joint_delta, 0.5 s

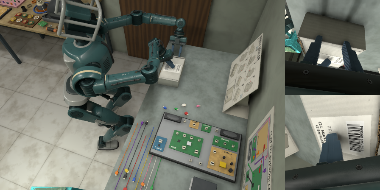R joints 92 1 -102 84 60 -89 19, 532 23 799, 53 -23 -81, -75 32 -58, 0. L joints 82 24 -82 48 115 -89 -91, 575 131 794, -22 -50 -84, 91 -41 0, 40. Torso joints 242. Base. Camera 305 -946 1876, 0 58 -81, 99 -11 -7

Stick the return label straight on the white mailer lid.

R501486512544507461544500 L495499496500494508499499 B500500500
